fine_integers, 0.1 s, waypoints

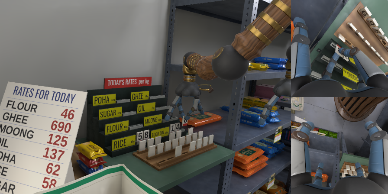R 399 79 181, 0 0 -100, 0 100 0, 195, tips 0 -110 179, 109 0 179, 0 109 179, -109 0 179. L 668 412 118, -1 0 -100, -90 -44 1, 3, tips 0 11 179, 131 0 170, 0 -12 179, -127 0 171. Base. Camera -397 847 436, 96 -20 -20, -19 -98 7
39882,7879,18057,-3,-31399,43,19540,0,-10957,17894,10937,1,17900,3,10938,17899,-10937,2,17900,66831,41232,11812,26663,-16532,-155,273,0,1056,17921,13060,0,16995,-6,-1177,17904,-12746,-4,17129,0,0,0

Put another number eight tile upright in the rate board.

39964,7975,18035,-7,-31407,19,19540,0,-10955,17894,10936,1,17900,3,10935,17901,-10935,2,17900,69534,41630,9399,27145,-15748,-40,0,0,599,17640,13584,0,16590,-7,-417,17510,-12780,-4,17075,2,-7,0
